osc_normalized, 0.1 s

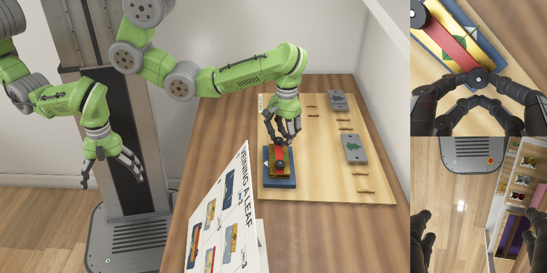R 316 38 92, 0 0 -100, 0 100 0, 126, tips 18 -74 147, 18 74 147, -18 74 147, -18 -74 147. L 219 534 75, 0 0 -100, -85 -53 0, 22, tips 19 18 145, 18 -19 146, -18 -4 146, -18 5 146. Base. Camera 1057 242 755, -79 6 -61, 12 99 -7

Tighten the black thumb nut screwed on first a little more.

[0.000, 0.000, 0.000, 0.000, 0.000, 0.000, -1.00, 0.000, 0.000, 0.000, 0.000, 0.000, 0.000, 0.000, 0.000, 0.000, 0.000, 0.000, 0.000, 0.002, 0.001, -0.001, 0.002, 0.003, -0.006, 0.89, 0.000, 0.000, 0.000, 0.000, 0.000, 0.000, 0.000, 0.000, 0.000, 0.000, 0.000, 0.000, 0.000, 0.000, 0.000]
